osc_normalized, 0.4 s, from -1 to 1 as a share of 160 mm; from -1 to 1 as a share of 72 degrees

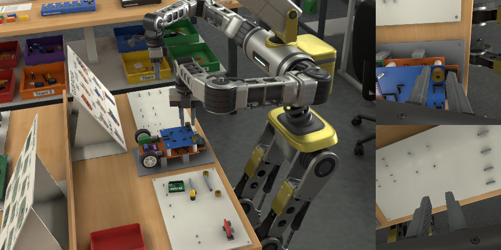R 378 -342 151, 0 0 -100, -19 -98 0, 23. L 354 -56 91, 0 0 -100, -93 36 0, 25. Base. Camera 769 1293 948, -25 -81 -53, -95 32 -5

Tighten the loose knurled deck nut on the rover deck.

[0.000, 0.000, 0.000, 0.000, 0.000, 0.000, 0.58, 0.000, 0.000, 0.000, 0.001, 0.001, 0.622, 0.54, 0.000, 0.000, 0.000]
